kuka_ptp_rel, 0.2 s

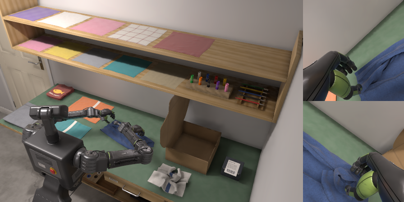R joints 73 43 -84 104 31 -77 79, 570 -189 61, 14 -5 -99, 97 -20 15, 37, tips 15 21 124, 21 73 125, 4 73 125, -13 73 121, -28 74 109. L joints 65 31 -73 91 28 -54 54, 630 82 68, 29 -8 -95, -92 24 -30, 37, tips 15 -21 124, 21 -72 126, 4 -73 125, -13 -73 121, -28 -75 109. Torso joints 389. Base. Camera -635 -933 1384, 72 37 -58, 46 -89 0

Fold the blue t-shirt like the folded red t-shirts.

R: PTP_REL {A1 1.59, A2 -2.94, A3 1.64, A4 -7.65, A5 8.94, A6 0.65, A7 -6.26}
R: GRIP(36.9)
L: PTP_REL {A1 1.80, A2 1.00, A3 -0.46, A4 -0.44, A5 5.72, A6 0.36, A7 -4.64}
L: GRIP(36.7)
